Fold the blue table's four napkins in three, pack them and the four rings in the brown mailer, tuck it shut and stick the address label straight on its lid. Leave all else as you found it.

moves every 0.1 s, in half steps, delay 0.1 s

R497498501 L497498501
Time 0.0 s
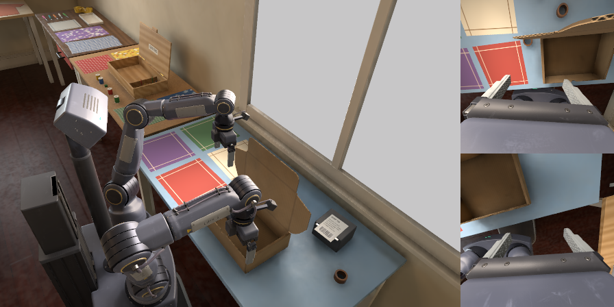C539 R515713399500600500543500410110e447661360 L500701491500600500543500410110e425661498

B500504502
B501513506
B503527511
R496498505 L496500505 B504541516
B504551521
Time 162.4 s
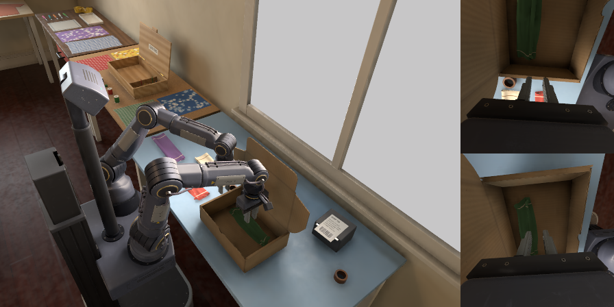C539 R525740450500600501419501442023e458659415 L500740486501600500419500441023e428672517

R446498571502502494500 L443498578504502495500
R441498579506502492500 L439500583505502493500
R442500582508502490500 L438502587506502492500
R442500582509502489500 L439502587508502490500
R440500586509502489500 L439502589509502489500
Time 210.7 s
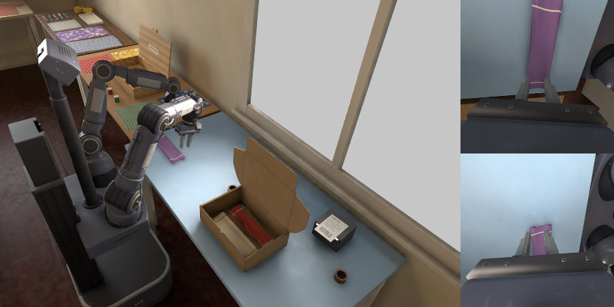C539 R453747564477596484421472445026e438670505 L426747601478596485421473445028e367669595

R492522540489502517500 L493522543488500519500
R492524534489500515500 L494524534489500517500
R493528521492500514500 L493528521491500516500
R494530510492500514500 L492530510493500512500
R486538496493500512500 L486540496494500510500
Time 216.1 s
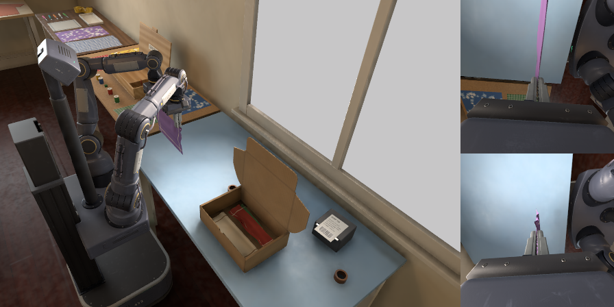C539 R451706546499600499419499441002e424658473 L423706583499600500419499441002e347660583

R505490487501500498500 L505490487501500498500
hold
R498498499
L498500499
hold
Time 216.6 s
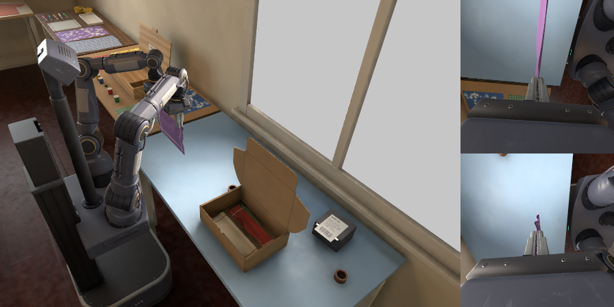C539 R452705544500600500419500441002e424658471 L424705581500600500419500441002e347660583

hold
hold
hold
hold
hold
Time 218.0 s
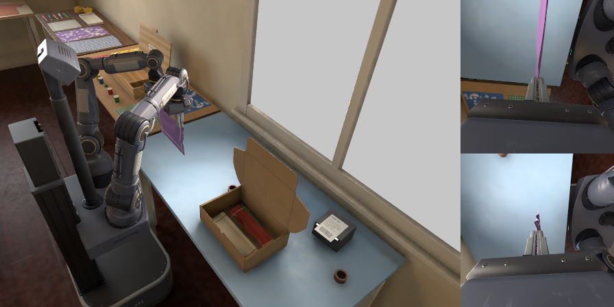C539 R453705542500600500419500441002e426658468 L426705579500600500419500441002e350660580

B501463501
B501456501
B500450501
B501443501
B501437501
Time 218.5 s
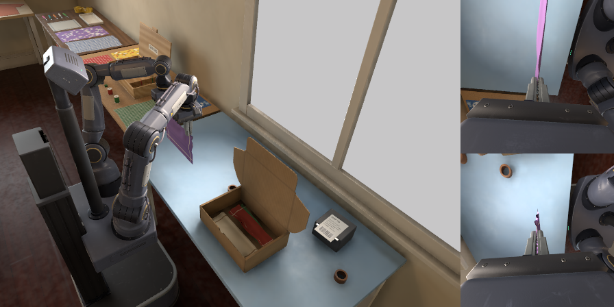C539 R465705527500600500419500441002e437658455 L437705564500600500419500441002e360660566

B501432501
B501431500
B501428501
B501425501
B501425501
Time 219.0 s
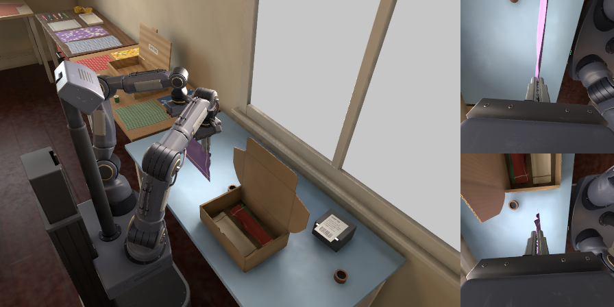C539 R485705499500600500419500441002e458658427 L457705537500600500420500441002e381660538

B501425501
B501426501
B501430501
B501433501
B501437501
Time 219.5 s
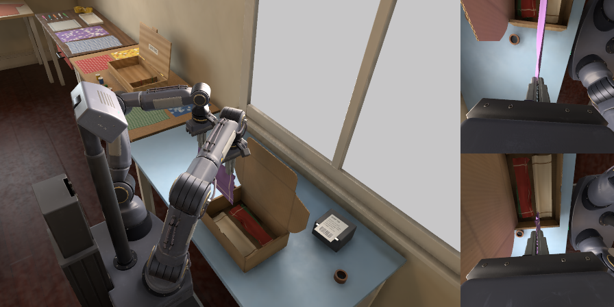C539 R508705469500600500420500440002e481658397 L481705506500600500420500440002e403660507

B501442500
B500449500
B500454501
B501462501
B501470500
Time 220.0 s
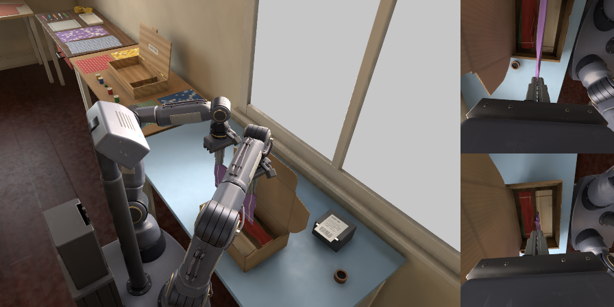C539 R526705446500600500420500440002e498658374 L498705483500600500420500440002e421660484

B501477500
B500486500
hold
hold
hold
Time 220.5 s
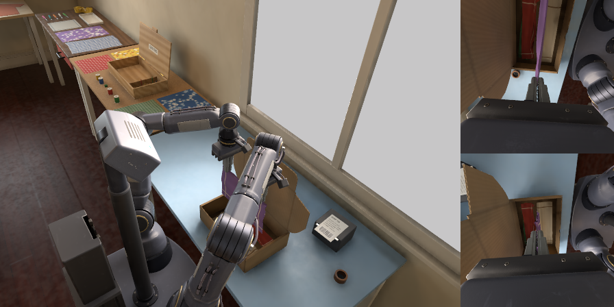C539 R532705438500600500420500440002e505658366 L504705475500600500420500440002e427660476

hold
hold
hold
hold
R502506496 L503506497
R508514492 L509514495
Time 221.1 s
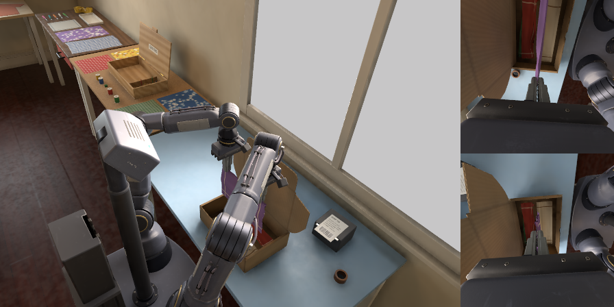C539 R532705438500600500420500440002e505658366 L504705475500600500420500440002e427660476

R513522490 L514522493500502500500
R513526490500502500500 L515526491
R510528491 L512528492
R509530495 L510530496
R505534498 L507534499
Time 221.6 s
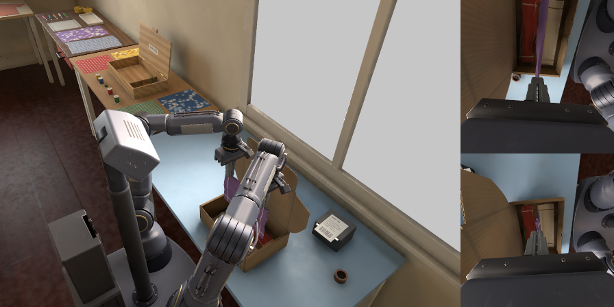C539 R535710436500600500419500441002e505658364 L507710474500600500419500441002e430660477

R504538502 L504538502
R502540501 L501540503
R500542500 L499542502
R500540500 L500542500
R498538499 L498538499
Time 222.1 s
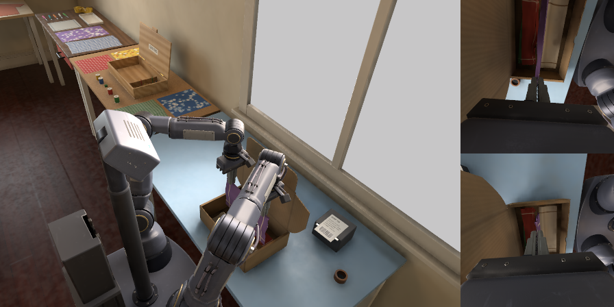C539 R536721437500600500419500441002e506658365 L508721474500600500420500441002e430661478

R493534495 L492534494
R485532489 L483532489
R477528484 L477528482
R472526479 L474526480
R470524479 L472524479
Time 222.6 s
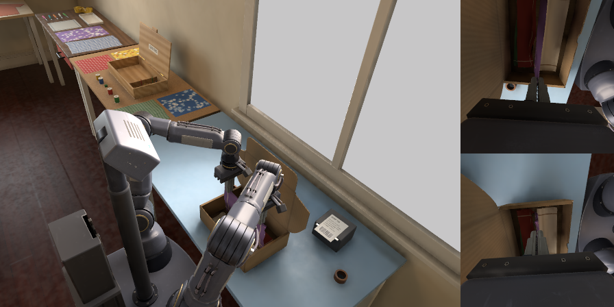C539 R534730435500600500419500441002e506658363 L506730472500600500420500441002e429661478

R472522479 L472522479
R474524480 L474522480
R475526483 L475526481
R477528484 L478528484
R478528484 L478528484
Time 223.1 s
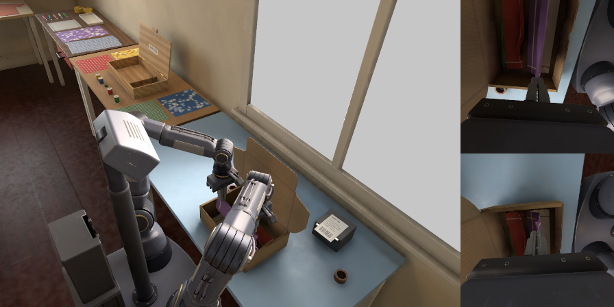C539 R527737430500600500419500441002e504658358 L499737467500600500419500441002e424660476

R478528484 L478528484
R480528485 L478528484
R482526486 L481526488
R484522487 L483522489
R487518490 L487518490
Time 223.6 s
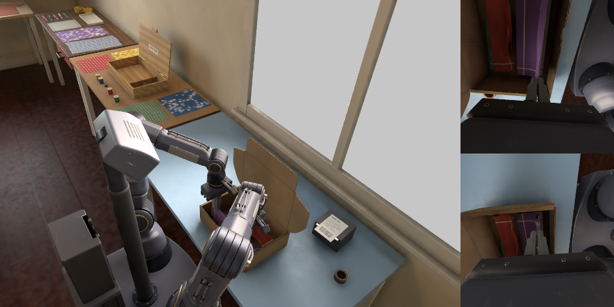C539 R522745426500600500419500441002e503658355 L494745464500600500420500441002e421660476

R490514494 L490512492
L495506496
hold
L498500499
hold
hold
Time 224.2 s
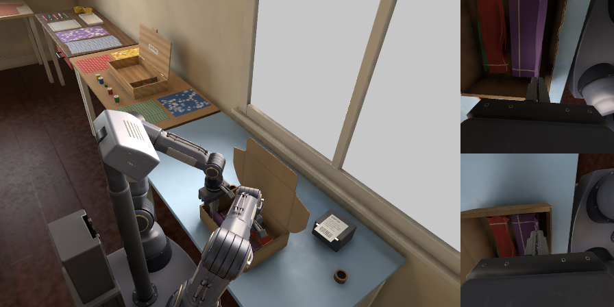C539 R520747425500600500419500441002e503658355 L493747462500600500419500441002e421660476

hold
R498506499 L498504499
R498512499499500502500 L498512499499500502500
R500518500496500505500 L500518500496500505500
R504520502495500507500 L504520502495500507500
R508522506494500508500 L510520506494500508500
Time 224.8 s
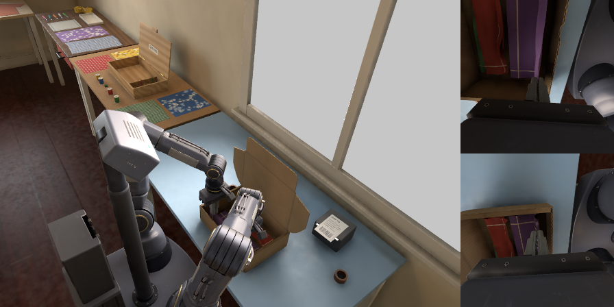C539 R520751425497600497420496441002e504658358 L493751463497600498420496441002e424660477

R515522511494500508500 L515522511494500508500
R518522514494500508500 L518522514494500508500
R518522514494500508500 L518522514494500508500
R521520513495500507500 L518520514495500507500
R521518513496500505500 L520520515496500505500
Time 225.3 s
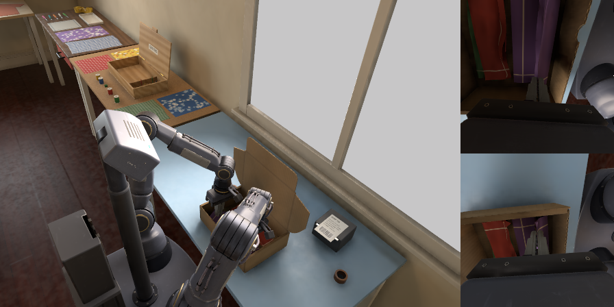C539 R525756428490599492420487441002e508659367 L497756466490599493420487441002e433662480

R518516514496500505500 L520518515496500505500
R518514514498500506500 L519514512496500505500
R520514515498500504500 L519514512
R519514512498500504500 L519512512498500504500
R516512513497500503500 L518512514498500504500
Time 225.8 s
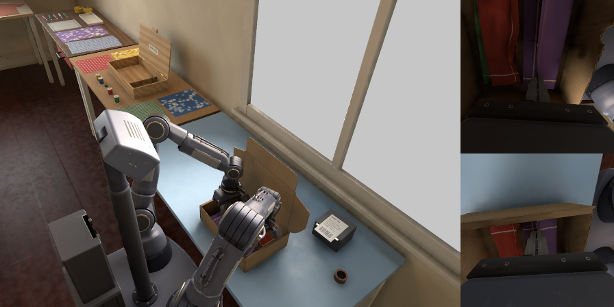C539 R530760432486598490421482442002e512661376 L502760470486598490421482442002e442665483

R517510511 L516510513497500503500
R513508510499500502500 L513508510
R508506506 L508506506
R505502504 L506502502500500500500
hold
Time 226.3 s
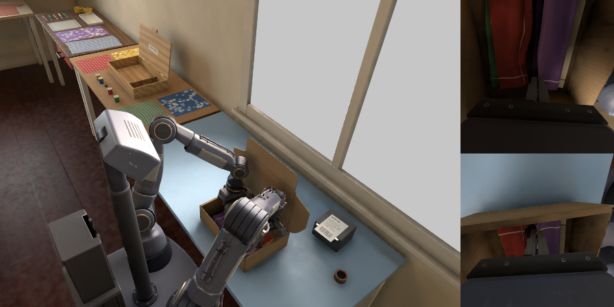C539 R534763435483598488421480442002e515663382 L506763472484598488421480442002e447667485

L498498499
hold
hold
hold
R498498499500500500518 L498500499500500500518
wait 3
R499500497
hold
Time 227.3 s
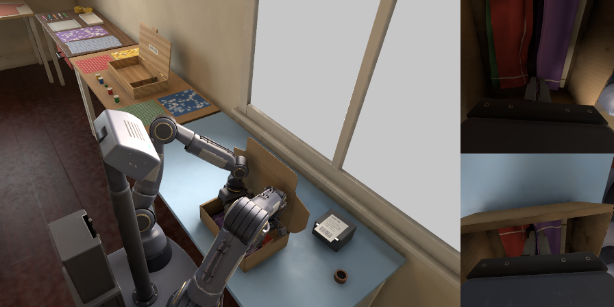C539 R534763435483598488421480442014e515663382 L506763473484598488421480442013e447667485

R499498497
R500494500 L501494498
R500492500 L500490500
R500488500 L500488500
R500484500501500498500 L500484500503500499500
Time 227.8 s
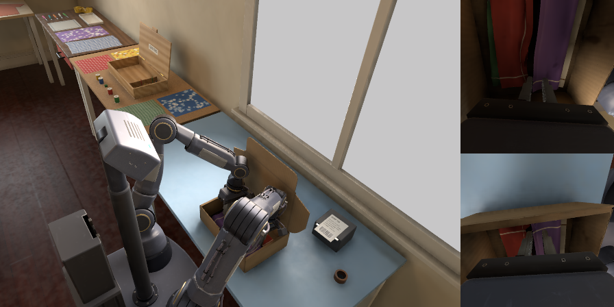C539 R534762435483598488421480442020e515663382 L506762473484598488421479442020e447667485

R500480500502500496500 L501480498503500497500
R500478500504500495500 L500478500504500495500
R500478500504500495500 L500480500504500495500
R498484499502500494500 L500484500502500494500
hold
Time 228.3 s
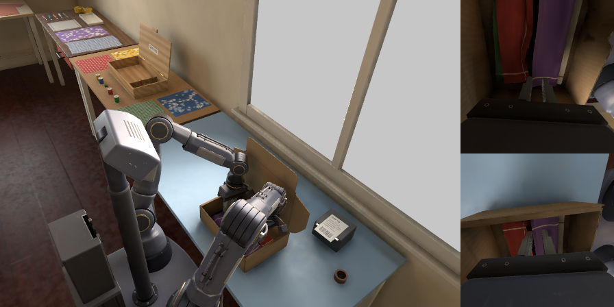C539 R534757435486599490421483442020e513661379 L507757473486599490421483442020e444666484

hold
hold
R500480496504494495540 L495480502502500494540
R501458492508486490540 L492458503503500488540
R502442486512480488540 L488440504503500482540
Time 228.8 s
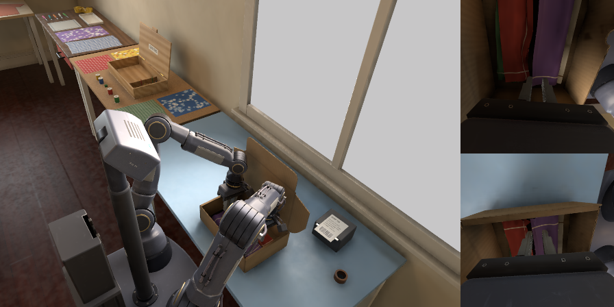C539 R534755435489599491421486440020e512661377 L507756473489599491420486441020e442665483

R503438484512478488540 L488438508502500479540
R506444481511474489535 L486444512500498480537
R511458479508472492500 L484458517496498483500
R525478467504470495500 L481478531492500488500
R536488455501468498500 L474490547489500489500
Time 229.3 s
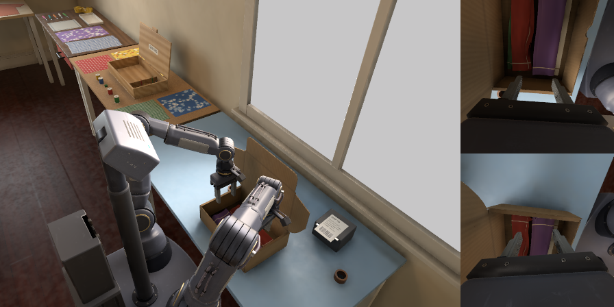C539 R536742431499600500435499424064e507659363 L503742476505599491419499441064e425661479

R554494438500466500500 L465496563485500489500
R566494426500464500500 L459498576483500489500
R575496419500464500500 L463498584484500487500
R579496420500462500500 L466498581486500488500
R578498428498462499500 L476498568487500490500
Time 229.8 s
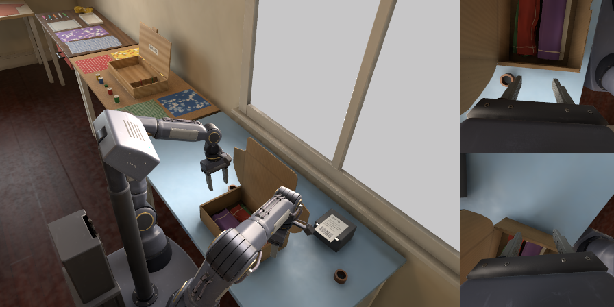C539 R552740413500600500463500407064e506659353 L494740495517596478419500441064e415661479

R570498442498462499500 L488498554490500494500
R572502457500462500500 L502502542492500494500
R580506469501460498500 L509508534493500495500
R587512480501460498500 L515514532495500496500
R590514488498460499500 L518518534495500496500
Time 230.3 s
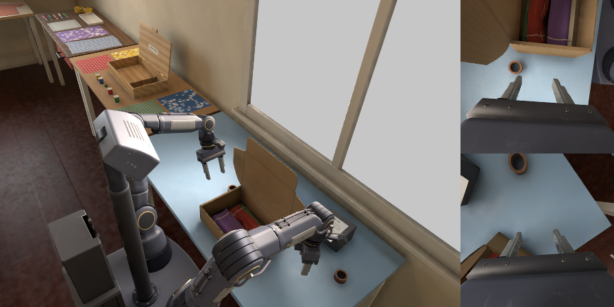C539 R571740402500600500493500400064e511660356 L493741506522593470419500441064e418663483

R594518494498460499500 L522522531495500496500
R588520502501460498500 L523524527495500496500
R575522508501464498500 L520524524
R564524514501466498500 L520526519
R547530517500468500500 L522528509
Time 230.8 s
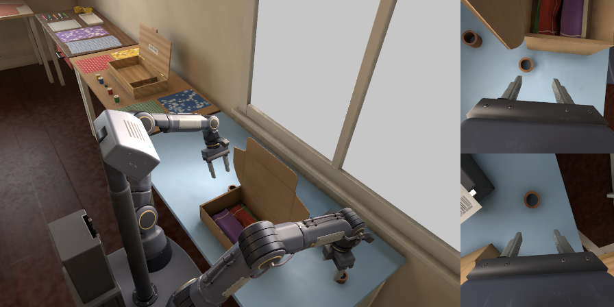C539 R593745401500600500528500404064e526666367 L499747514525591466419500441064e425666490

R538536518500468500500 L524532499
R533542520501470498500 L529536488
R529544519501472498500 L532538481
R522540514501478498500 L528532479
R517532511500484500500 L522526483
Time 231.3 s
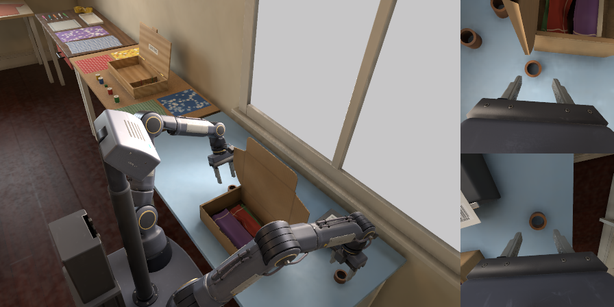C539 R604755406500600500553500415064e536674373 L506756514525591466419500441064e431670495

R508514506501492498500 L510512491
hold
R499498497
R496498498500500500500
R498500499
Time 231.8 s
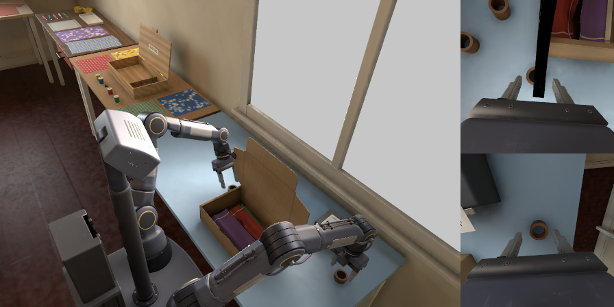C539 R606760408500600500559500419064e539676375 L509759512525591466419500441064e434671496

R498498499
R499502497 L501502498
R500508496 L505508498
R500516494500502500500 L509514495
R500518494 L509516493500502500500
R500520496 L506518492
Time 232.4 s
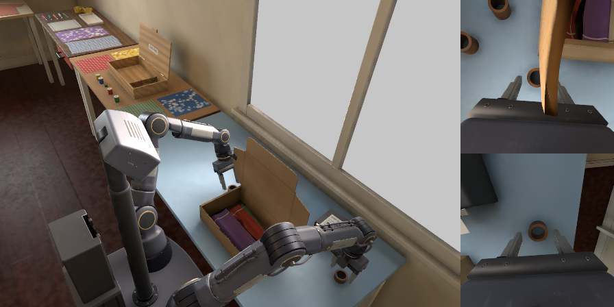C539 R606762407500600500559500419064e539677375 L510761511525591466419500441064e435671497

R499522497 L506520492
R498520499 L504518491
R498518499 L503516493
R498512499 L502510496
R498504499
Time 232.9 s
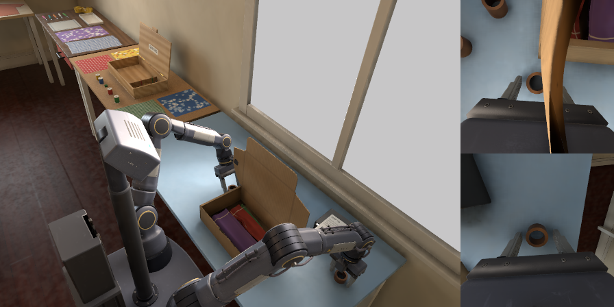C539 R607768407500600500558500419064e541678375 L512766509524591466419500442064e438673498

hold
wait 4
R497496501
hold
hold
hold
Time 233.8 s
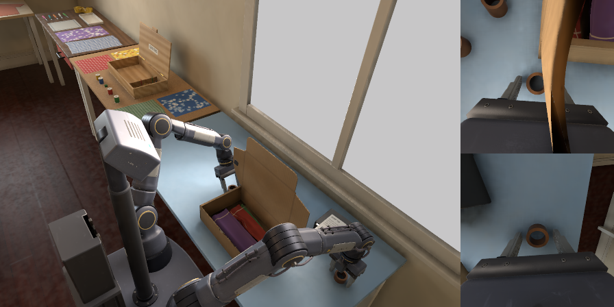C539 R606767407500600500558500419064e541678375 L512767510525591466419500442064e438673498

R500500500500500500495 L499498497500500500495
hold
hold
R499498497500500500495 L498500499
L498500499500500500495
R498498499500500500495
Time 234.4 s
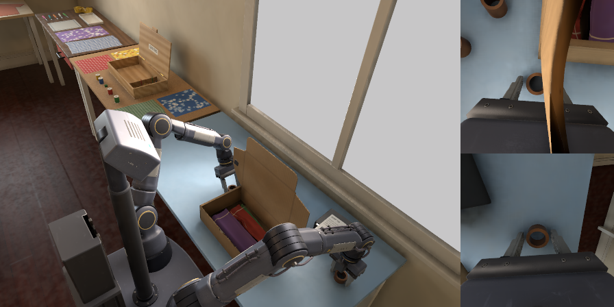C539 R607767407500600500558500419055e541678376 L512766509524591466419500442059e438673498

L498498499500500500495
R498498499500500500495
L498498499500500500495
R498498499500500500495
L498498499500500500495
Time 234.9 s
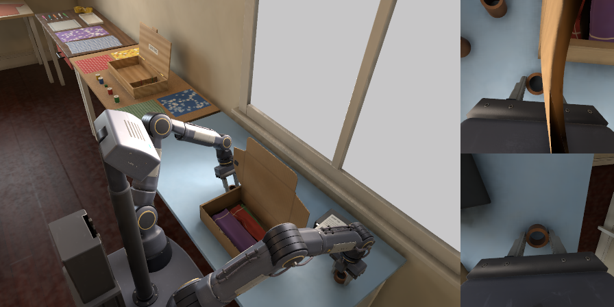C539 R607767407500600500558500419045e541678376 L512767509524591466419500442044e438673498

R498498499500500500495
L498500499501500498495
hold
hold
hold
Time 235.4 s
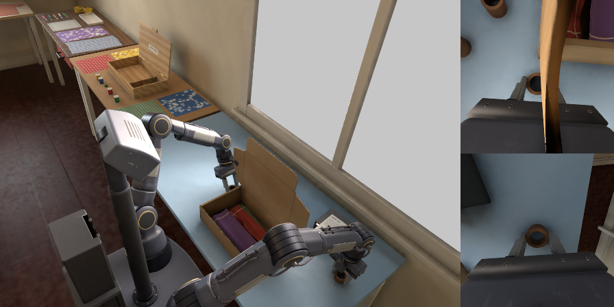C539 R607767407500600500558500419043e541678376 L512766509525591466419500442042e437673498

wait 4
R498482499 L496484505
R498466499 L491470511
R494450498 L483454515
R487444495 L476448516
R467436486 L457440510
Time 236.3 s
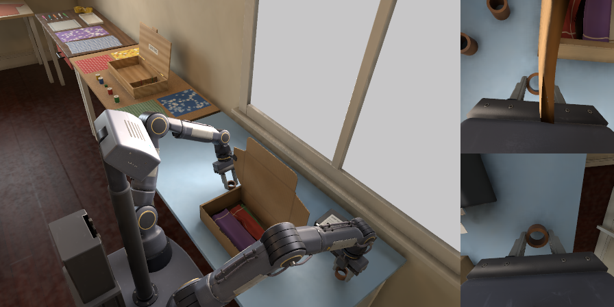C539 R606760407500600500558500419043e539677375 L510760512525591466419501442042e435671497

R443434476 L438436502499500502500
R425438471 L431440493501500503500
R421448471 L441448486
R417458480 L454458474504500502500
R415468490 L469466465503500503500
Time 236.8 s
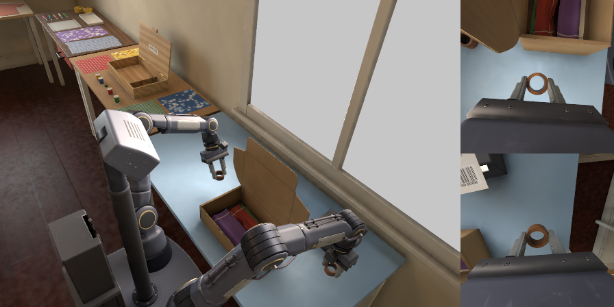C539 R590746401500600500558500419043e526666365 L496746511524591467419500441042e423665488

R410474503 L483470458503500503500
R406476513 L490474450503500503500
R405478519 L496478446
R404482527 L502482442504502502500
R412488535 L506486444
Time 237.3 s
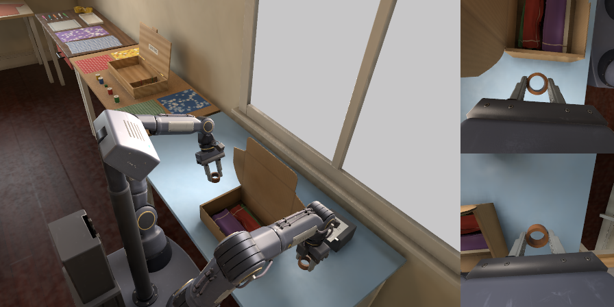C539 R567739403500600500558500419043e511661354 L493739499522593470419500441042e415662480

R418494541 L510490441502500501500
R422498547 L516496437
R422500556 L520502431501500503500
R420504566 L525504424
R420506571 L529506421
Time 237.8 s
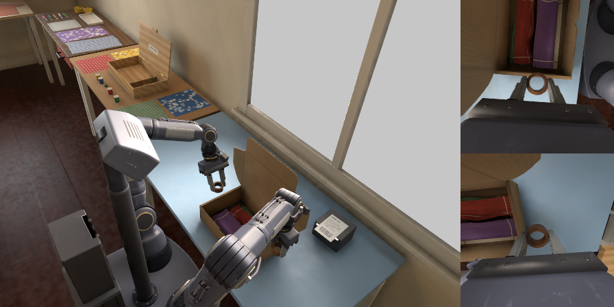C539 R546739416500600500558500419043e506660351 L497738483520594471419500442042e413661477

R426508569 L532510423
R435512562 L532514429500500500500
R449520550 L527520442
R463532537 L520532457
R474562526 L515558469501500498500
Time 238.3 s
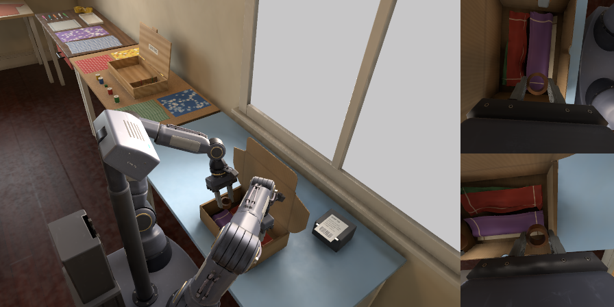C539 R530742431500600500558500419043e508659359 L505742465520594472419500442042e419661478

R481588520 L512584477
R489586511 L505582487
R494564504 L503562493
R496542498 L499542497
R498528499 L498528499
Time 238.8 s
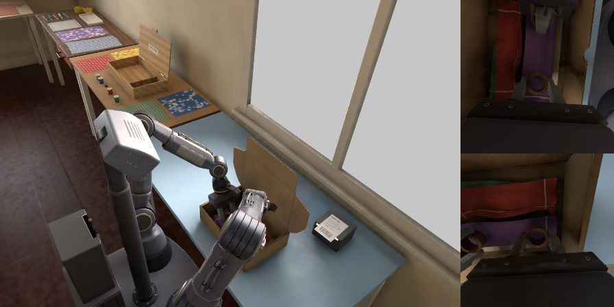C539 R526761435500600500558500419043e512660369 L507760461520594472419500442042e429663483

R500514500 L498514499
hold
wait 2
R499500497500500500511 L500500500500500500513
R499502497 L500502500
hold
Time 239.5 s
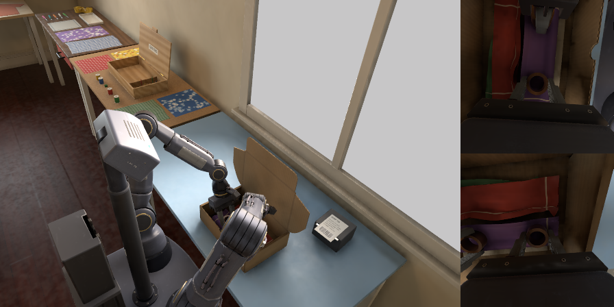C539 R526764435500600500558500419043e513661372 L507763461520594472419500442042e431663484

hold
R498490499 L496490500
R498478499 L494478504
R498462499 L492464508
R498456499 L491458511
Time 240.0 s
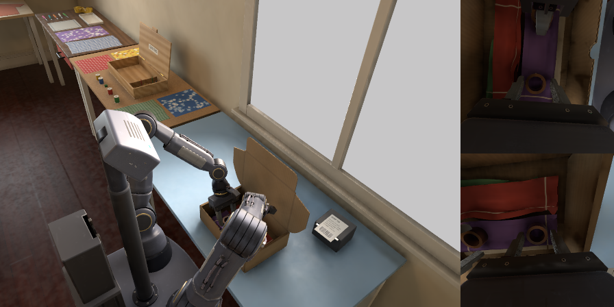C539 R526762435500600500558500419054e513661371 L507761462520594472419500442055e430663483

R500466500 L492470508
hold
hold
R498500499
hold
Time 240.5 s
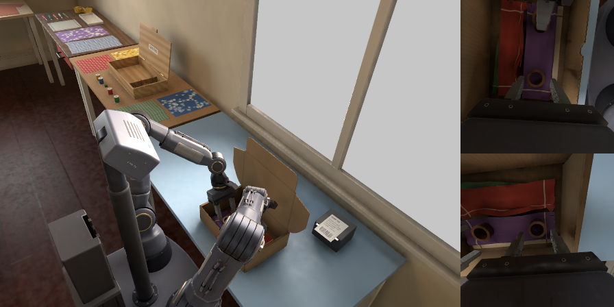C539 R526756435500600500558500419054e512660368 L506756463520594472419500442055e426662482

hold
R501486498501504498495 L496484505501492503508
R502470496502510501500 L492468510501484507500
R503456493502516501500 L489452515502476510500
R504452491502518501500 L488448519504472512500
R506448492502518501495 L487446521503470514500
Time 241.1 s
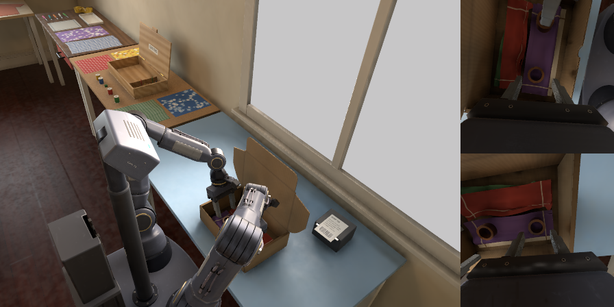C539 R527750434500600501552501414049e509659363 L504749466519595475427497432063e421661479

R506448492503520503500 L486454522503468514500
R506452490503520503495 L486466522501468513500
R507460488503520503500 L485480524502468512500
R509464489505520504495 L485488526500468511500
R512466488506520507500 L483490530501466509500
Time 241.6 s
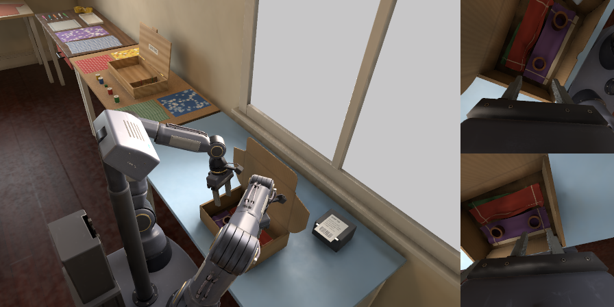C539 R529739432498600503538504408039e507659358 L501740471514597481447491416063e418660477

R515466485506520507495 L482492533501462509500
R518470484506520507500 L483494536501462509500
R519470482506522507497 L483494536499462508500
R520472483506522507500 L484494539499460508500
R519472482507522509500 L485494537497460507500
